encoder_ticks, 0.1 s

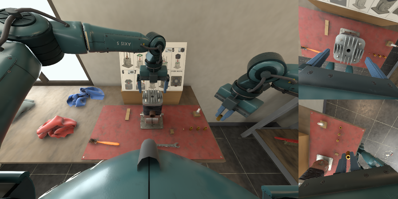R joints 86 74 -80 129 -87 96 -66, 341 -290 259, 0 0 -100, -86 -51 0, 12. L joints 108 6 -108 78 -69 79 66, 484 -17 272, 1 0 -100, 0 -100 0, 110. Torso joints 449. Base. Head 0 46. Camera 110 0 592, 70 0 -72, 0 -100 0
3031,2894,1142,3516,1063,3140,1299,12,3278,2122,821,2930,1262,2952,2799,110,449,0,0,2048,2047,2570

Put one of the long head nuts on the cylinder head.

3031,2894,1142,3516,1064,3140,1299,0,3291,2129,834,2945,1267,2966,2770,70,449,0,0,2048,2047,2570
